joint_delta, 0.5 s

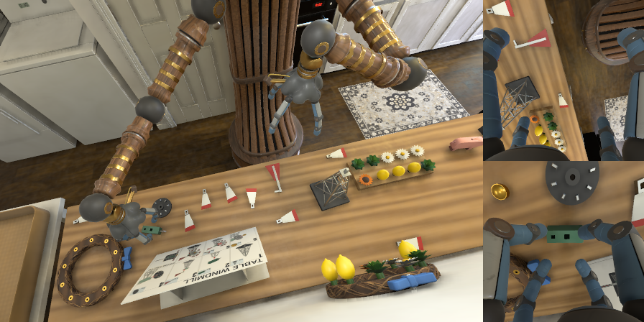R joints 56 59 -48 59 42 -103 -42, 720 -693 881, 0 0 -100, 89 45 0, 71, tips 0 -48 179, 43 0 179, 0 43 179, -43 0 179. L joints 20 71 -64 122 86 -116 127, 500 -32 1108, -3 -9 -100, -86 -50 7, 195, tips 0 110 179, 110 0 179, 0 -110 179, -110 0 179. Torso joints 333. Base. Camera 989 -268 1754, -47 2 -88, 20 98 -9

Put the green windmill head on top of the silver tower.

R495491496487490517498495t500504500i499500500m500499500r501500500
